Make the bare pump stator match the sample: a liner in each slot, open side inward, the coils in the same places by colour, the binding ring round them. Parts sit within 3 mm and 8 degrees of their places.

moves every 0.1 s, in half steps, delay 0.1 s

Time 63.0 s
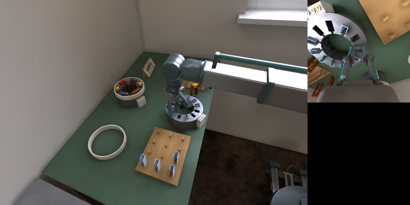C545 R510639371500600500416500446020e533583361

hold
hold
hold
R501486498
R501464494500498500500
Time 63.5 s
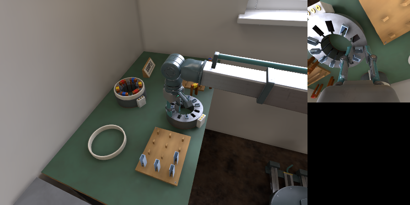C545 R510639371500600500416500446032e533583361

R500450471500492500500
R497452437500480500500
R496466401500468500500
R494482380500458500500
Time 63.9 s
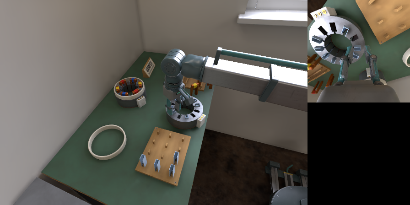C545 R510633368500600500418500443032e533578358

R496492372500454500500
R497496370500450500500
R495500370500450500500
R495504370500450500500
